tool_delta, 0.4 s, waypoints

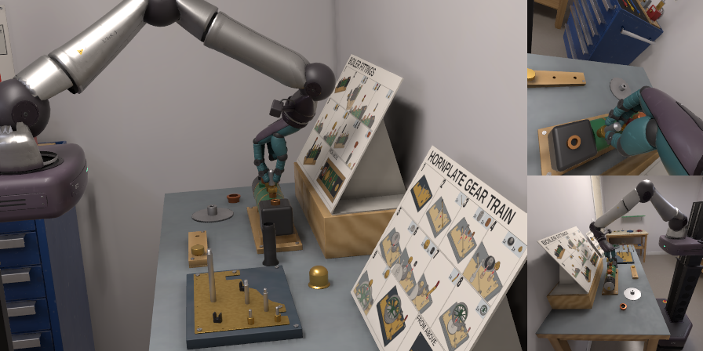R -7 442 1545, 0 100 -1, -79 0 61, 5, tips 15 37 124, 24 57 125, 6 58 125, -10 41 57, -21 41 52. Base. Camera 584, -2 27 96, 100 6 0

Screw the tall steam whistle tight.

R501501500500500623495t502510497i498494498m500495497r500502499l500501499 B500500500
